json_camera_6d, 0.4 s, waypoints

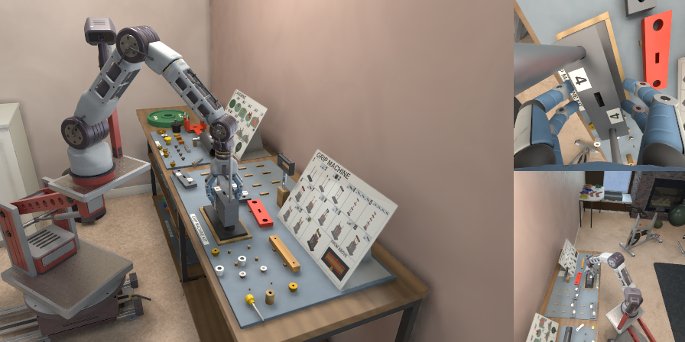R -117 85 1314, -4 89 45, 100 0 9, 68, tips 18 -43 146, 18 42 147, -18 42 146, -18 -42 146. Base. Camera 798, 4 -90 -44
{"arm": {"position": [-0.117, 0.085, 1.314], "rotation": [-0.084, -0.447, 0.890, 0.996, -0.003, 0.092], "gripper": 0.068, "thumb": [0.018, -0.043, 0.146], "index": [0.018, 0.042, 0.147], "middle": [-0.018, 0.042, 0.146], "ring": [-0.018, -0.042, 0.146]}, "base": [0.000, 0.000, 0.000]}

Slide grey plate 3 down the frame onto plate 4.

{"arm": {"position": [-0.085, 0.039, 1.309], "rotation": [-0.084, -0.447, 0.890, 0.996, -0.004, 0.092], "gripper": 0.069, "thumb": [0.018, -0.044, 0.146], "index": [0.018, 0.043, 0.146], "middle": [-0.018, 0.044, 0.146], "ring": [-0.018, -0.044, 0.146]}, "base": [0.000, 0.000, 0.001]}
